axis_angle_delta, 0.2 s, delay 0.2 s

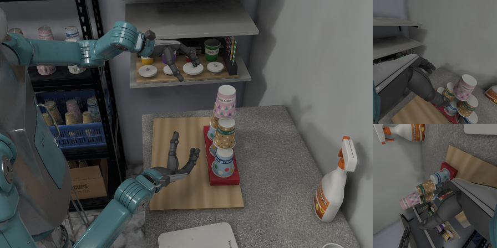R 487 -102 1135, 58 70 40, 57 -1 -82, 88, tips 15 -5 125, 21 98 126, 4 98 126. L 567 101 1250, 49 -55 -67, -75 -66 0, 88, tips 15 5 124, 21 -98 125, 4 -98 125. Base. Camera 263 -729 1812, 25 70 -67, 94 -33 1

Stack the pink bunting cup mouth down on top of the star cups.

done
